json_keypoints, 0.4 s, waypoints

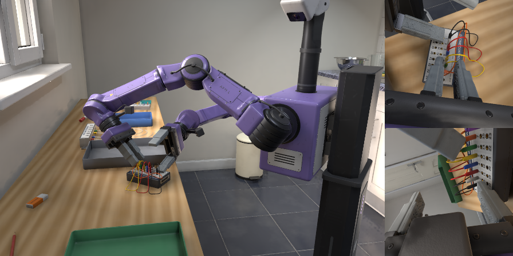R 358 394 87, -16 95 -28, 0 -29 -96, 89. L 427 417 68, -70 -9 -71, -14 99 1, 21. Camera -269 1091 459, 56 -78 -29, -81 -58 0
{"right": {"points": [377.0, 280.4, 120.5, 357.9, 409.5, 139.1, 357.8, 378.3, 34.2]}, "left": {"points": [510.2, 428.4, 153.5, 423.9, 437.3, 68.2, 429.4, 397.1, 68.0]}}

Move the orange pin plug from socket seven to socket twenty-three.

{"right": {"points": [378.7, 283.9, 107.7, 359.4, 414.3, 124.9, 357.7, 378.4, 16.7]}, "left": {"points": [509.8, 430.0, 145.5, 423.1, 438.6, 60.6, 428.7, 398.5, 60.4]}}
